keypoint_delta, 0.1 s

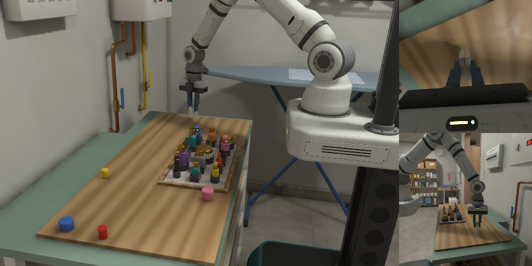R -16 465 1472, 0 100 0, 89 0 -46, 18. Base. Camera 544, 1 37 93, 100 -2 0

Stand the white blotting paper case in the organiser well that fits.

R512474450503500497496500503 B500500500
